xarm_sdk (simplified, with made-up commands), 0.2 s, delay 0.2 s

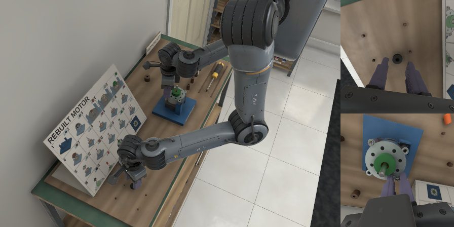R 310 29 125, 0 0 -100, -40 91 0, 14. L 252 408 58, 0 0 -100, 91 -41 0, 37. Base. Camera -37 849 1087, 23 -59 -78, -90 -44 6
right.set_servo_cartesian([309.6, 28.9, 125.1, 179.8, -0.1, -156.2])
right.set_gripper_position(123)
left.set_servo_cartesian([251.6, 407.9, 58.0, -179.8, 0.0, 65.8])
left.set_gripper_position(332)
base.move(0.0, 0.0, 0.0)

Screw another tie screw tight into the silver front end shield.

right.set_servo_cartesian([309.4, 29.1, 138.7, 179.8, -0.1, -130.6])
base.move(0.0, 0.1, 0.0)
